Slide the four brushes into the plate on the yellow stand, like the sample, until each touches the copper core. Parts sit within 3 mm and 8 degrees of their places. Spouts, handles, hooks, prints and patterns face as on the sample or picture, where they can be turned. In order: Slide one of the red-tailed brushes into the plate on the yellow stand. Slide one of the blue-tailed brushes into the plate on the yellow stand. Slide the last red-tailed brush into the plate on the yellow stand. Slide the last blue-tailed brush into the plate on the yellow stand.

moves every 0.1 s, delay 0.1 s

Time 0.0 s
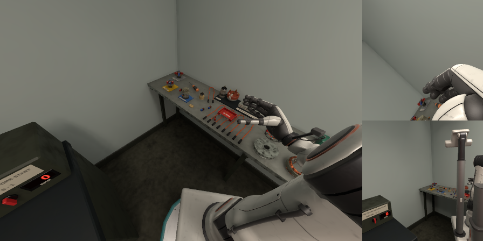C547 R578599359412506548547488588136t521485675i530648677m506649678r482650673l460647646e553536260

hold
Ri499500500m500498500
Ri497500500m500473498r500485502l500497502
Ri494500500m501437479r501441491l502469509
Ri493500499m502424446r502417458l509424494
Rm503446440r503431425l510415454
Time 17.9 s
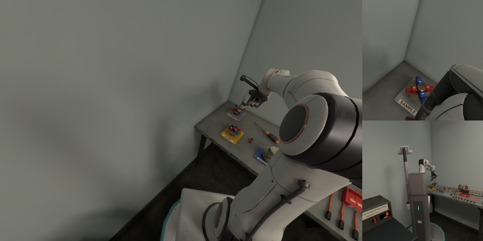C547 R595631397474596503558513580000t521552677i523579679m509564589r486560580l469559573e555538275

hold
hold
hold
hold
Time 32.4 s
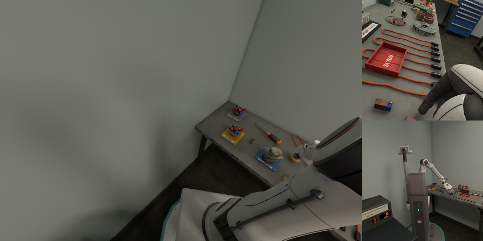C547 R661668287522597514548502412023t521535677i522597678m509562605r486557594l470555585e561537265

hold
R499500500
R499502500
R499503500
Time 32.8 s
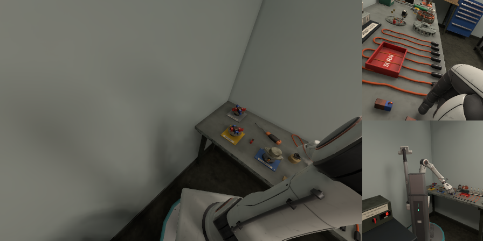C547 R661668287522597514548502412023t521535677i522597678m509562605r486557594l470555585e561538265

R500503500
R500502500
R500502500
R499502500
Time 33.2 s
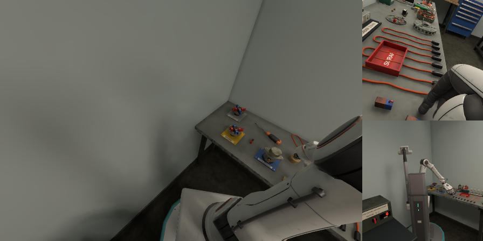C547 R661670287522597514548502412023t521535677i522597678m509562605r486557594l470555585e562538266

R499499500
hold
R500500500
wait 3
R500499500t500505500i500495500
R500498499t500506500
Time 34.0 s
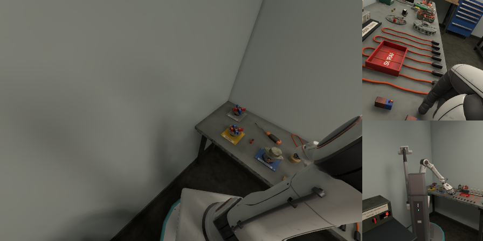C547 R661670287522597514548502412023t521535677i522597678m509562605r486557594l470555585e562538266

Ri500494500
Rt500505500i500494500
Rt500504500i500494500
Rt500504500i500494500
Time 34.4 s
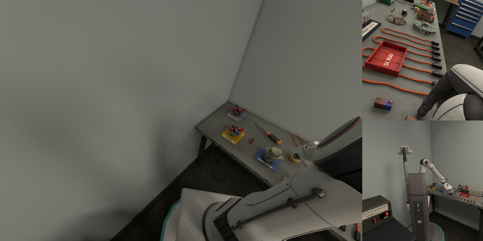C547 R661669287522597514548502412013t522542677i522591678m509562605r486557594l470555585e562538266

Rt499505500i500494500
Rt500505500i501494500
Rt500505500i501494500
Rt500505500i501494500
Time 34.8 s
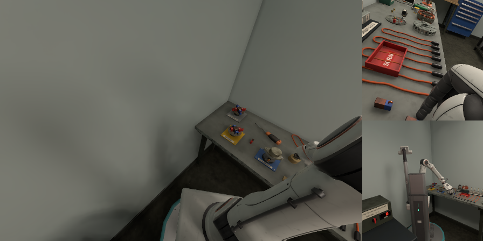C547 R661669287522597514548502412003t521548677i522583679m509562605r486557594l470555585e562538266

Rt500505500i500494500
Rt501506498i501493498m500500499r500500499l500500499
Rt501512495i502487494m500500496r500500496l500500496
Rt502519493i504481492m500500495l501500496
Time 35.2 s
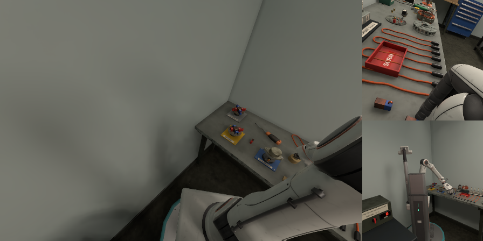C547 R661669287522597514548502412000t521550677i523580679m509562605r486557593l470555585e562538266

Ri503482493m500500495r500500496l501501496
Rm500500496r500500496l501501496
R499498500m500500496r500500496
R499492501i503481493m500500496r500501496l500501497
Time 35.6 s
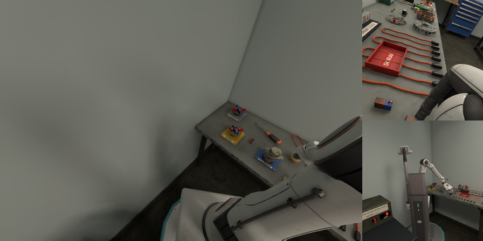C547 R661669287522597514548502412000t521551676i523579678m509562599r486557588l470556579e562538266

R499483501500499500500m500500496r500501496l500501497
R497469505500498500500m500500496r499501496l500501497
R494457511499496500500m500500496r499501496l500501497
R489453521499493498500m500500496
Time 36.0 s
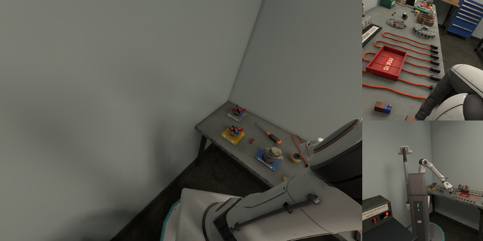C547 R660662288522597514549502413000t521551676i523579678m509562594r486558583l470558575e557537263

R485455530498491497500i503482493m500501497r500502498l500501498
R480464538498489496500
R477473543498487495500
R473480545499486494500m500501499r499502499
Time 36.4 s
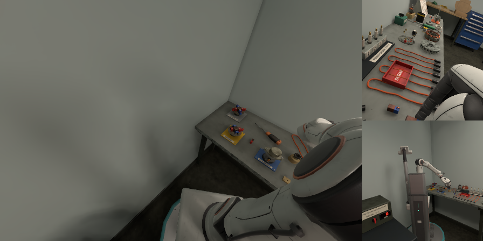C547 R654643300525596514560497420000t521551676i523579678m509563590r486560580l469559572e545535256

R470487545500485495500
R468493545500485497500
R466497544501485499500
R463499542501485500500
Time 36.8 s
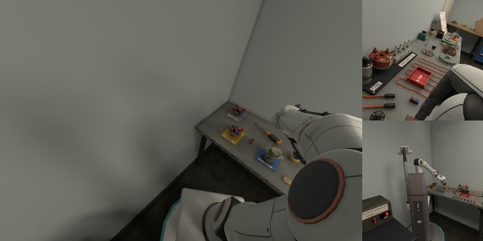C547 R641637320529594518575489435000t521551676i523579678m509565589r485561579l469559572e542535251

R461500541501485501500
R459501539501484502500
R458503536501484503500
R456505534500484505500
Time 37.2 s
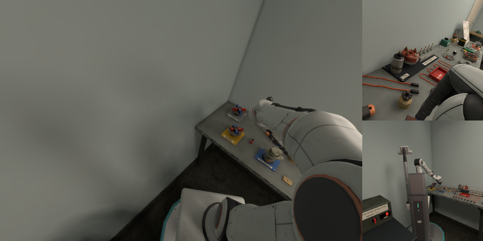C547 R624636337525594524587489452000t521551676i523579678m509565589r485561579l469559572e542536249

R456508532499484508500
R457513529499484509500
R457517527499484508500
R463523521500486506500
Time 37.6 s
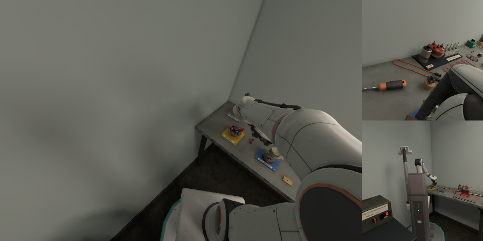C547 R605640351512596526596496473000t521551676i523579678m509565589r485561579l469559572e543536249

R471529516500489505500
R482527509500493504500
R492520504501496502500
R498510501
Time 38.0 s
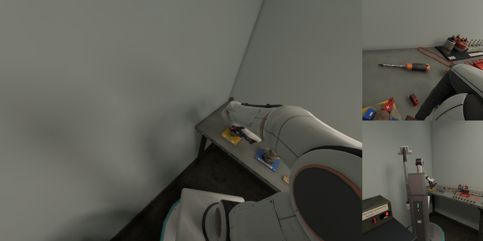C547 R591651358502597525599501489000t521551676i523579678m509565589r485561579l469559572e545535254

R499504499
R500500499
hold
hold
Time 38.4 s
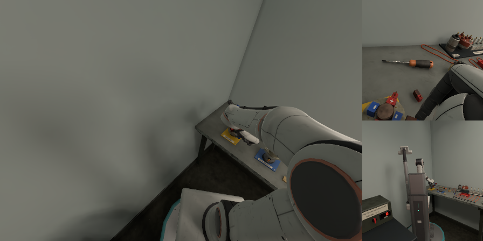C547 R591654359501596527600502490000t521551676i523579678m509565589r485561579l469559572e545535255

R500501500
R500503501
R500505501
R500505501
R500504501501499500500
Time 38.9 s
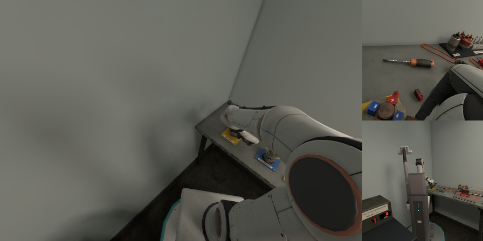C547 R591655359501596527600502490000t521551676i523579678m509565589r485561579l469559572e545535257

R500504502
R501502503501500500500
R500500505
R500499505
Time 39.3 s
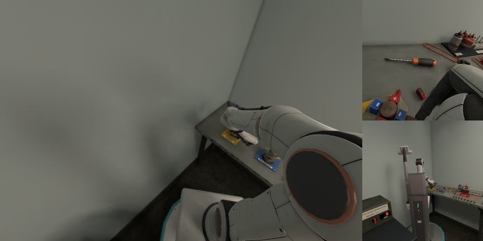C547 R591657360501596528600502491000t521551676i523579678m509565589r485561579l469559572e545535258

R500500505
R500500505
R500499505
R501499505
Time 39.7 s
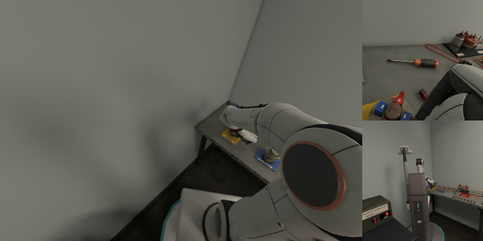C547 R591657363501596528600502491000t521551676i523579678m509565589r485561579l469559572e545535261

R501499505
R500499504
R500499503
R500499502
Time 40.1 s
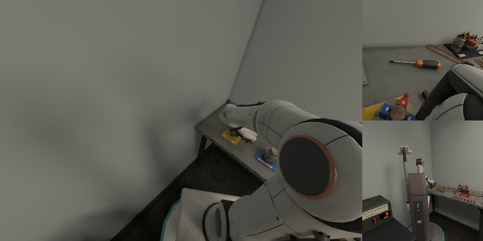C547 R591657365501596528600502491000t521551676i523579678m509565589r485561579l469559572e546536263

hold
hold
R500499502t502511497i502489496
Rt500502499i500498499
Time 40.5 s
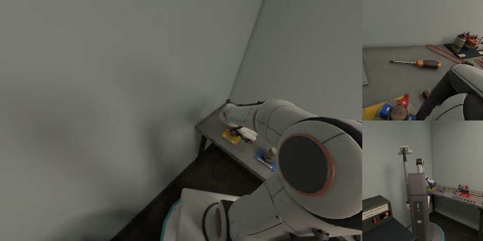C547 R591657365501596528600502491000t521551676i523579678m509565589r485561579l469559572e546536263

R500499503t500499500i500501500
R500498502t501498500i500501500
R501490501502501500500t501498500i500501500
R503480499504502499500t501498500i500502500
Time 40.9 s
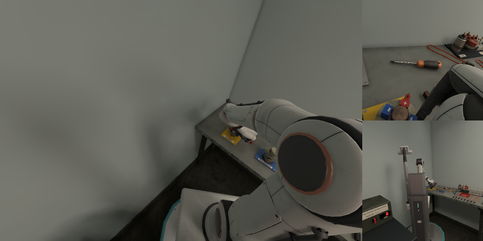C547 R591657366501596528600502491002t519550676i523581679m509565589r485561579l469559572e546536263

R511469496503508499500t502493500i499508499m500498504r500498503l501498503
R520465493500516500500t501488500i498514499m500499505r500499505l500499505
R527474493496522501500t501488500i499514500m500498510r501496507l501496506
R531489493491525503500t500494500m500500507r500498508l501498507
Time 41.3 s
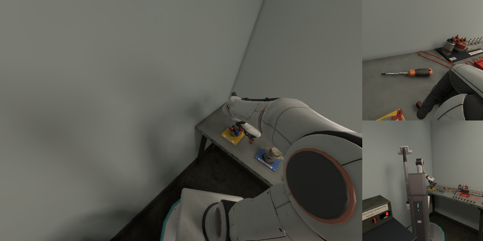C547 R596645365505595531598502479013t521542676i522589678m509563593r486559582l469558575e545535258

R532502494488526506500m499502506r500500505l501499506
R530511494488526507500m499500503r500500506
R525521495488522507500m500500503r500500503l501500503
R519528497489517506500m500500503r500500503
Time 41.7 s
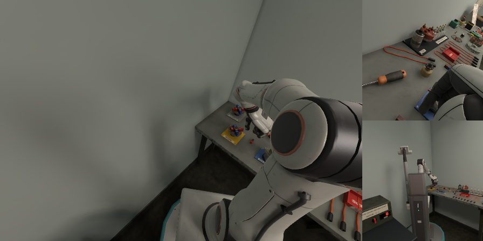C547 R608644361506599514583503444024t521536676i522598678m509563601r486558591l469556583e550538276

R511526498492509504500m500500503r500500501
R505519499495504502500
R501509499m500499502
hold
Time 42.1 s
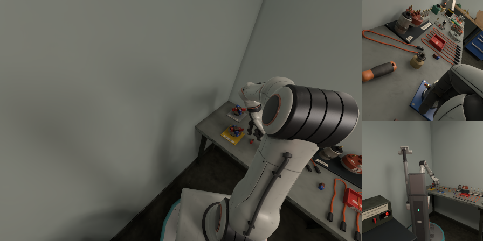C547 R614655360500600501572501430023t521536676i522598678m509562604r486558593l470555584e557544291

hold
R500499499
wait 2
R500499498
hold
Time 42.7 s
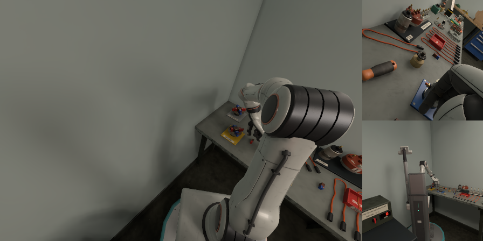C547 R614655360500600500572500430023t521536676i522598678m509562605r486557593l470555584e557544292

hold
hold
R503504498499501500500
R505510498499502500500
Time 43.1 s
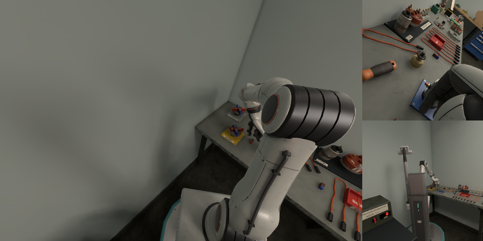C547 R614655360500600500572500430023t521536676i522598678m509562605r486557593l470555584e557544292

R505517498500503500500
R504521499501503500500
R503521499500502500500
R502517499500501500500
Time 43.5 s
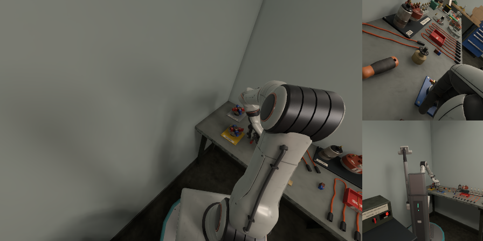C547 R616664359500600500569500427023t521536676i522598678m509562605r486557593l470555584e559547296

R501511500
R500507499
hold
hold
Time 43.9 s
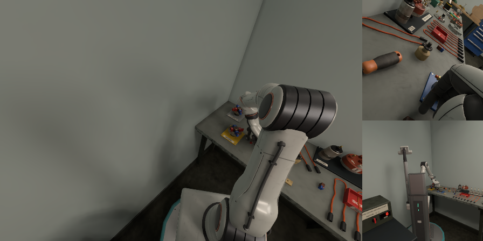C547 R616669359500600500568500427023t521536676i522598678m509562605r486557593l470555584e561549299

hold
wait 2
R500501499
R500502499
R500502499
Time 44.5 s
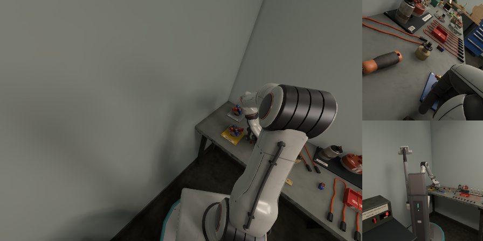C547 R616669359500600500568500427023t521536676i522598678m509562605r486557593l470555584e561549299

R500502500
R500502500
R500502499
R500499499
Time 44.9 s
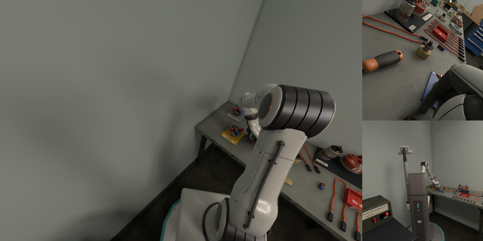C547 R616670359500600500568500427023t521536676i522598678m509562605r486557593l470555584e561549299

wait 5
R499499500t500504500i499495500
R498498500
R498498500t500504500i500494499
Rt500503500i500494499
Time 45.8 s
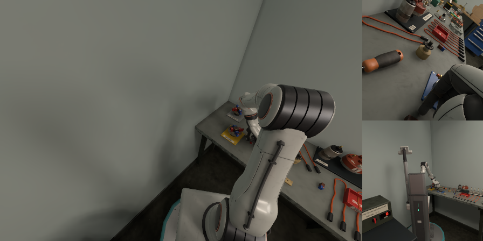C547 R616669360500600500568500427018t521539676i521595678m509562605r486557593l470555584e561549299

Rt500503500i500495500
Rt500503500
Rt500503500i500496500
Rt500504500i501495500
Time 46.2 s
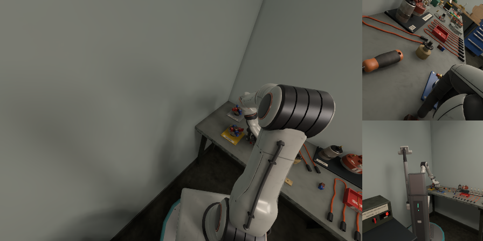C547 R616669360500600500568500427012t521542676i522589678m509562605r486557593l470555584e560549299

Rt500504500i501495500
Rt500504500i501495500
Rt500504500i500495500
Rt500504500i500495500
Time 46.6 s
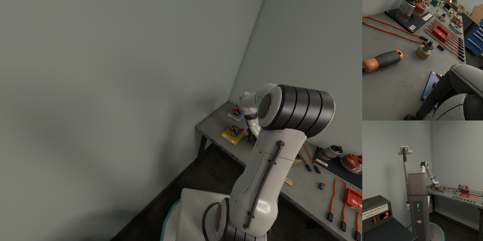C547 R616669360500600500568500427004t521547676i523583678m509562605r486557593l470555584e561549299

Rt500504500i500495500
Rt500501500i500498500
Rt500507498i501492497m500500498r500500499l500500499
Rt501514495i502486494m500499495r500500496l501500496
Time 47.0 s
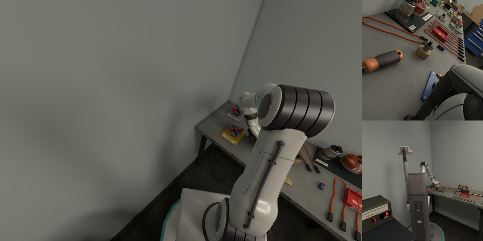C547 R616669360500600500568500427000t521549677i523580679m509562605r486557593l470555584e561549299

Rt502518494i503482493
Rm500500495r500500496l501501496
Rt502517494i503482493m500500495r500500496l501501496
R500494499501500499500r500500496
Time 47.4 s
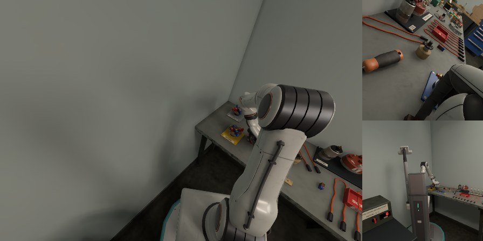C547 R616669360500600500568500427000t522551676i523578678m509561600r486557589l470556580e561549299

R499485498503501499500m500500496r500501496l500501497
R496471499506502498500m500500496r500501496l500501497
R492456500508503497500
R485450503510507498500m500500496r499501496l500501497
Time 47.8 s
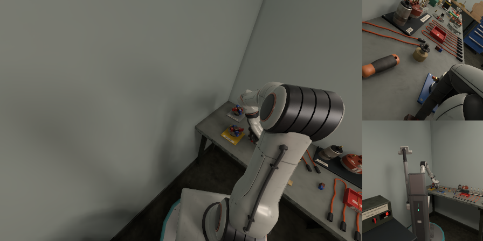C547 R615663360502600505567502426000t522551676i523578678m509562595r486558584l470557576e558546294

R477450506510512499500
R468459510509517501500m500501497r499502498l500501498
R461473514506521503500
R457486517502524505500m500502498r500502499l500501499
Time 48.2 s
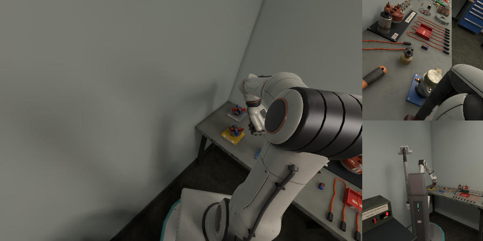C547 R606642363506598519554513417000t522551676i523578678m509562591r486559580l469558573e553540283

R455496519500525506500
R456505519497525507500
R458513519495525508500
R463522517493522507500
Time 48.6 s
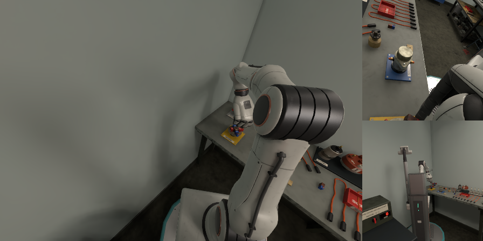C547 R587639371506598517519515403000t522551676i523578678m509564589r486561580l469559572e552545294

R472530513492517506500
R482531508493510505500
R492524504495505504500
R497515501497502502500
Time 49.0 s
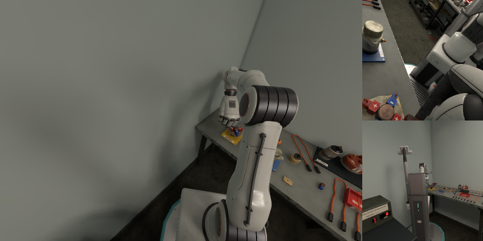C547 R574650376502600504492504400000t522551676i523578678m509564589r486561580l469559572e554555309

hold
hold
hold
hold
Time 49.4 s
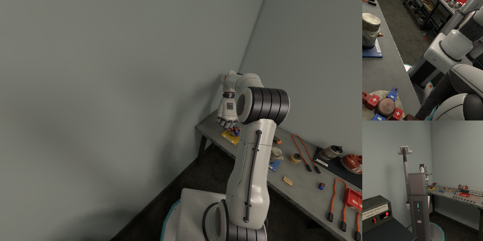C547 R573654376500600501490501400000t522551676i523578678m509564589r486561580l469559572e555558313

R501501499
R501503499
R502504500499499500500
R503504500498499500500
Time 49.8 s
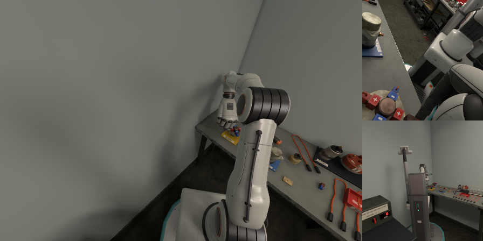C547 R573655376500600501490501400000t522551676i523578678m509564589r486561580l469559572e555558313

R503504500498499500500
R504502499
R505501499499500500500
R506500499
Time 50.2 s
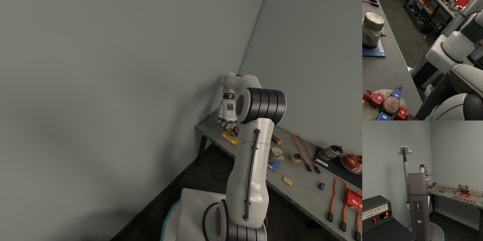C547 R574657376500600498492498400000t522551676i523578678m509564589r486561580l469559572e555560315

R506500499
R506498499
R506498499
R506499499
